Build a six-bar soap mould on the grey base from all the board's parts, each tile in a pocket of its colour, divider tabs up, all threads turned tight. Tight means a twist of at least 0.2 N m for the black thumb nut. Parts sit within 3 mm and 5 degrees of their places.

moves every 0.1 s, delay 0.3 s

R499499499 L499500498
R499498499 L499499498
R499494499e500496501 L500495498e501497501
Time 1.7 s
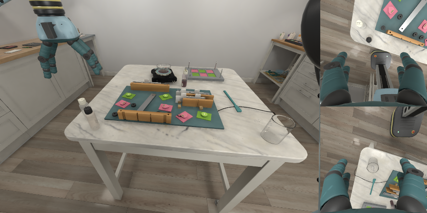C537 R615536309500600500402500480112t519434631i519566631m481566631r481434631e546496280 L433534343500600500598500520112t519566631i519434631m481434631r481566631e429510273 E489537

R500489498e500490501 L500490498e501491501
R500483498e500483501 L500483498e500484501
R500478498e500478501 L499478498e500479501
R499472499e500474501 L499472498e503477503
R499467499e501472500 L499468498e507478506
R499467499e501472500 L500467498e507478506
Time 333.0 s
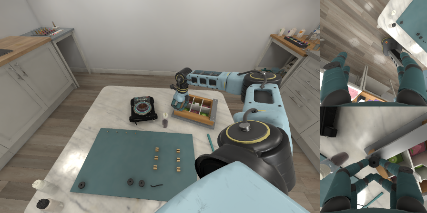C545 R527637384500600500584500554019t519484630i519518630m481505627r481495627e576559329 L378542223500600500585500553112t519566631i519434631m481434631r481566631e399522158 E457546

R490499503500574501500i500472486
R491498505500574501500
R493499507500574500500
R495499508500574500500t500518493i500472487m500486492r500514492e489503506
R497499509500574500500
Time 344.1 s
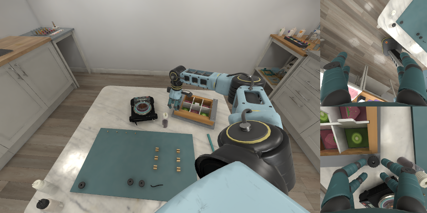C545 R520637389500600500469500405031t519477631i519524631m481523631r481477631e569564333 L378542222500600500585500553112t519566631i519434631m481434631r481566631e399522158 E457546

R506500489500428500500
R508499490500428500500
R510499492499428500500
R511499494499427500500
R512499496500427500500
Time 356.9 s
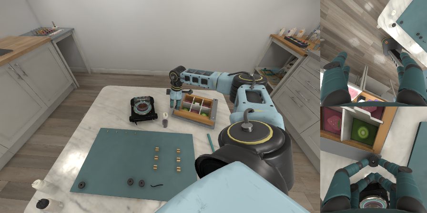C545 R520637388500600500486500401019t519482630i519517630m481507629r481497629e570563333 L378541223500600500585500553112t519566631i519434631m481434631r481566631e399522158 E457546

hold
hold
R502499501500513500500
R503499503500528500500
R505499505500542500500
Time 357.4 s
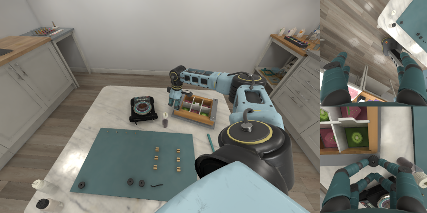C545 R520637389500600500460500408019t519482630i519517630m481507629r481497629e569563333 L378541222500600500585500553112t519566631i519434631m481434631r481566631e399522158 E457546

R506499505500550500500
R508499505500554500500
R508499504500553500500
R507499502500539500500
hold
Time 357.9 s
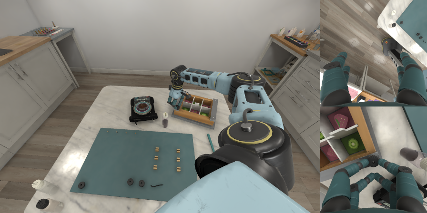C545 R521637391500600500428500431019t519482630i519517630m481507629r481497629e569563333 L378541222500600500585500553112t519566631i519434631m481434631r481566631e399522158 E457546

hold
hold
hold
hold
R503499499500514500500
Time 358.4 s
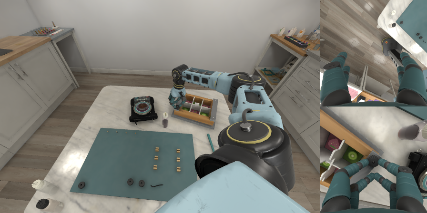C545 R523637392500600500404500473019t519482630i519517630m481507629r481497629e569563333 L378541222500600500585500553112t519566631i519434631m481434631r481566631e399522158 E457546

R505499500500528500500
R507499499500537500500
R507499499500539500500
R507499498500539500500
R507499497500538500500
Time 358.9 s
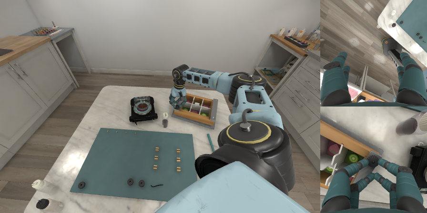C545 R524637392500600500400500492019t519482630i519517630m481507629r481497629e569563333 L378541222500600500585500553112t519566631i519434631m481434631r481566631e399522158 E457546

R505499497500527500500
R503499498
hold
hold
hold
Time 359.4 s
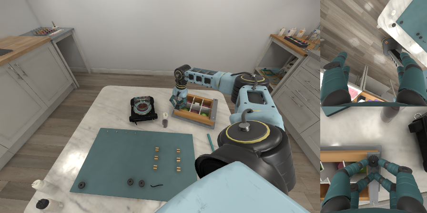C545 R527637392500600500408500540019t519482629i519517630m481507629r481497629e571563332 L378541222500600500585500553112t519566631i519434631m481434631r481566631e399522158 E457546

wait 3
R501500499
hold
hold
R501499499500498500500t500517494i500472486m500476486r500523485
R500499499500493500500t500506498i500490496m500491496r500508496
R498499500500479500500t500499500i500501500m500501500r500499500
R495499500500464499500t500497500i500503500m500503500r500497500
R493499500500450500500t500495500i500504500m500505500r500496500
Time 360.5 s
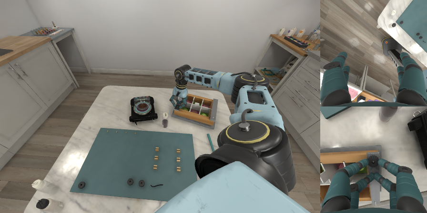C545 R527637392500600500409500542019t519482630i519517630m481507629r481497629e571563332 L378541222500600500585500553112t519566631i519434631m481434631r481566631e399522158 E457546

R491499499500442500500t500492501i500505500m500512501r500485501
R490499497500438500500t500495501i500505500m500512501r500484501
R490499495500437500500t500500501i500502500m500510501e495497503
R491499494500436500500r500493500e496498502
R493499493500436500500i500499500m500503500
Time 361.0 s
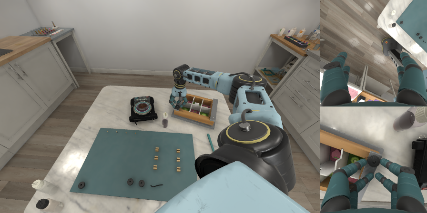C545 R525637392500600500400500492030t519477630i519522631m481513630r481491630e569564333 L378541222500600500585500553112t519566631i519434631m481434631r481566631e399522158 E457546

R495500491500436500500
R496500490500436500500
R497499489500436501500m500501500r500499500
R499499489500440501500
R500499492500457500500
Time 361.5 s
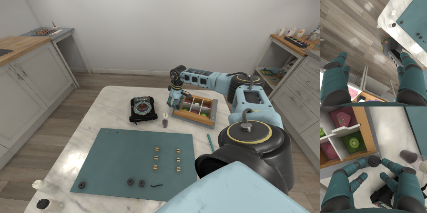C545 R521637390500600500445500416032t519476631i519524631m481523631r481478631e568564333 L378542222500600500585500553112t519566631i519434631m481434631r481566631e399522158 E457546

R500499495500476500500
hold
hold
hold
hold
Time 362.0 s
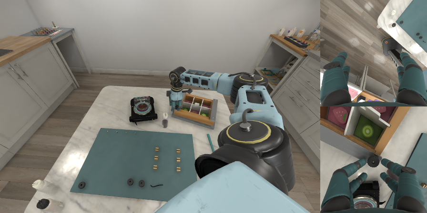C545 R520637387500600500515500401032t519476631i519524631m481523631r481477631e570563332 L378542222500600500585500553112t519566631i519434631m481434631r481566631e399522158 E457546

Rt500505500i500496500m500496500r500504500
hold
Rt500505500i500496500m500496500
Rt500505500i500496500m500496500r500504500
Rt500499500i500496500m500496500
Rt500499500i500501500m500496500r500504501
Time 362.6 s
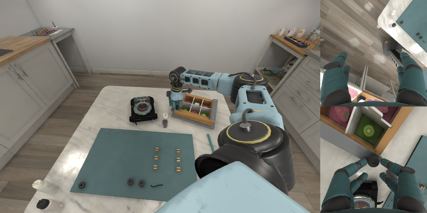C545 R520637387500600500517500402026t519480631i519522631m481521631r481479631e570563332 L378542222500600500585500553112t519566631i519434631m481434631r481566631e399522158 E457546

Ri500501500m500496500r500504501
Rm500496501r500504501
Rm500496500r500505500
Rm500495500r500506500
Rm500494500r500506500
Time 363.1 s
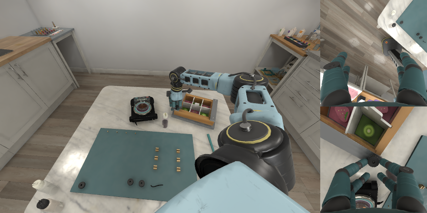C545 R520637387500600500517500402025t519480631i519520631m481516631r481484631e570563332 L378542222500600500585500553112t519566631i519434631m481434631r481566631e399522158 E457546

Rr500506500
Rm500495500r500506500
Rt500502499i500498499m500498499r500502499
Rt500512496i500484494m500485492r500515492
Rt500521491i500470486m500473483r500527482
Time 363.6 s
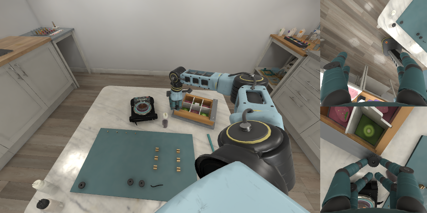C545 R520637387500600500517500402025t519480631i519521631m481509631r481492631e570563332 L378542222500600500585500553112t519566631i519434631m481434631r481566631e399522158 E457546

Rt500525488i500464480m500467476r500533475
hold
R501499500501508500500
R500499502501521500500
R501499505500535500500
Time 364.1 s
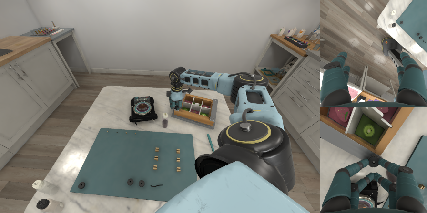C545 R520637387500600500517500402019t519483630i519518630m481505630r481496630e570563332 L378542222500600500585500553112t519566631i519434631m481434631r481566631e399522158 E457546

R501499506500546500500
R503499507500552500500
R504499507500555500500
R504499506500547500500
R503499503501530500500
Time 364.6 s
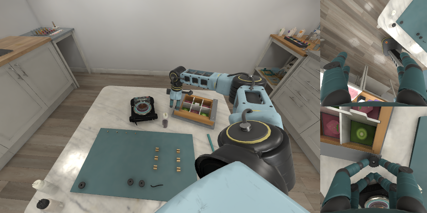C545 R520637389500600500478500403019t518483630i519518630m481505630r481496630e569563333 L378542222500600500585500553112t519566631i519434631m481434631r481566631e399522158 E457546

hold
hold
R500499499500501500500
hold
hold
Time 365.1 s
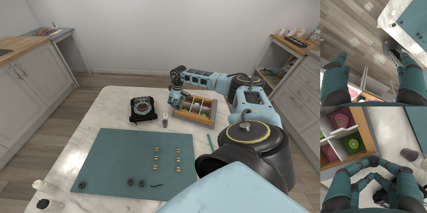C545 R521637391500600500434500425019t518483630i519518630m481505630r481496630e569564333 L378542222500600500585500553112t519566631i519434631m481434631r481566631e399522158 E457546

R502499501500514500500
R504499502500528500500
R506499503500542500500
R508499503500550500500
R509499502500555500500
R509499501500553500500
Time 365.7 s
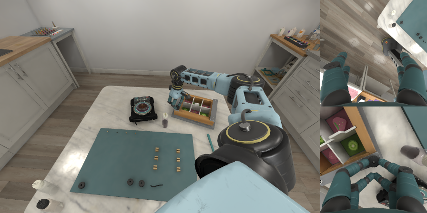C545 R522637391500600500425500434019t518483630i519518630m481505630r481496630e568564333 L378542222500600500585500553112t519566631i519434631m481434631r481566631e399522158 E457546

R507499500500538500500
R504499500500521500500
hold
hold
hold
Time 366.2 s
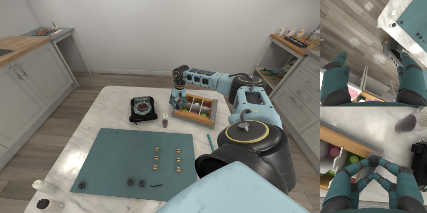C545 R525637392500600500400500498019t518483630i519518630m481505630r481496630e569564332 L378542222500600500585500553112t519566631i519434631m481434631r481566631e399522158 E457546

hold
R500499500500497500500t500512495i500481492m500483490r500518490
R499499499500492500500t500499500i500499500m500499500r500499500
R497498499500478500500t500498500i500502500m500502500r500498500e498497501
R494499498500463499500t500496500i500504500m500504500r500496500
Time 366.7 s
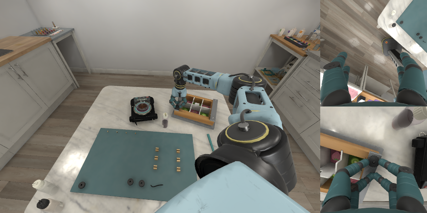C545 R525637392500600500400500505019t518483630i519518630m481505630r481495630e570564332 L378542223500600500585500553112t519566631i519434631m481434631r481566631e399522158 E457546

R492499497500446500500t500493500i500507500m500513500r500488500
R491499495500435500500t500492500i500508500m500515500r500485500
R491499492500428500500t500496500i500504500
R492499490501425500500t500501500i500498500m500507500r500492500
R495500488501423500500
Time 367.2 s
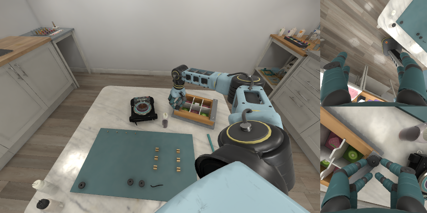C545 R523637392500600500408500461031t518477630i519524631m481513630r481487631e569564333 L378542222500600500585500553112t519566631i519434631m481434631r481566631e399522158 E457546

R497500487500423500500t500502500
R500499487500423500500t500501500
R501499488500427500500t500500501
R502499491500448500500t500500501
R501499494500471500500
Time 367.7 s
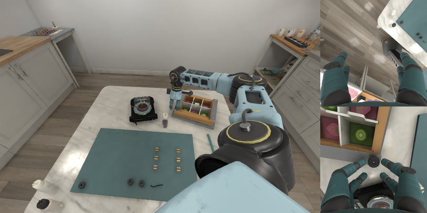C545 R520637388500600500491500400032t518476630i519524631m481523631r481477631e570563333 L378542222500600500585500553112t519566631i519434631m481434631r481566631e399522158 E457546

R501500497
hold
Rm500501501
hold
Rt500505500i500496500m500496500r500504500
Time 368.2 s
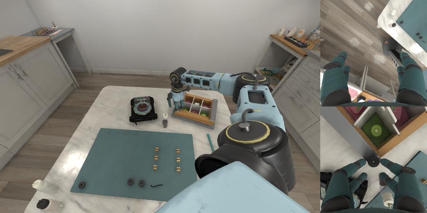C545 R521637386500600500547500412031t518476631i519523631m481523631r481477631e572562332 L378542223500600500585500553112t519566631i519434631m481434631r481566631e399522158 E457546

Rm500495500
Rt500505500i500496500m500495500r500504500
Rt500505500i500496500m500495500r500504500
Rt500501500i500496500m500495500r500504500
Ri500501500m500495500r500504500
Rm500495500r500504500
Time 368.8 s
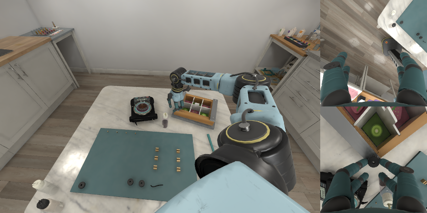C545 R521637386500600500547500412024t518481631i519520631m481519631r481481631e572562332 L378542222500600500585500553112t519566631i519434631m481434631r481566631e399522158 E457546

Rm500495500r500504500
Rm500495500r500504500
Rm500495500r500504500
Rm500495500r500504500
Rm500495500r500504500
